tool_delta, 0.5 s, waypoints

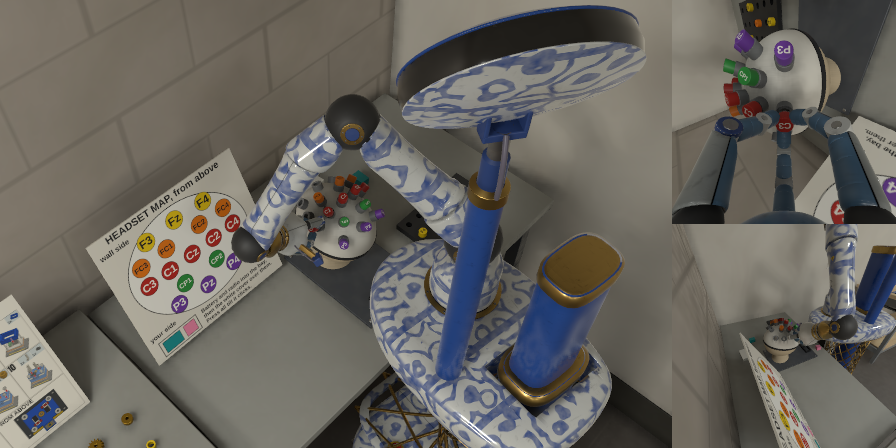R -64 1369 1057, 44 63 64, -80 60 -5, 14, tips 0 -14 146, 14 8 146, -13 7 146. Base. Camera 2331, -1 79 61, 100 1 0

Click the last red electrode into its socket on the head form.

R500499513500500500486t501519490i474487482m524486483 B500500500
